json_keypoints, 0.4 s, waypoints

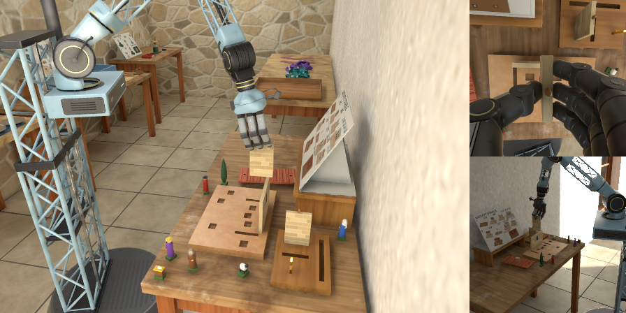R 676 -269 319, 22 -17 -96, -34 -94 9, 6, tips 0 -16 175, 30 12 178, 0 13 178, -30 14 178. Camera 484 -1308 789, 9 89 -45, 99 -11 -2
{"arm": {"points": [649.6, -248.5, 434.5, 680.7, -256.6, 318.2, 671.9, -281.0, 320.4], "thumb": [0.0, -16.5, 175.1], "index": [30.3, 12.1, 177.7], "middle": [0.0, 12.9, 177.7], "ring": [-30.3, 13.6, 177.7]}}

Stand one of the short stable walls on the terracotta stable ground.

{"arm": {"points": [621.1, -160.3, 409.8, 650.3, -170.9, 293.5, 643.6, -189.6, 295.2], "thumb": [0.0, 5.7, 164.8], "index": [30.3, 0.3, 173.0], "middle": [0.0, 2.1, 173.1], "ring": [-30.3, 2.0, 173.1]}}
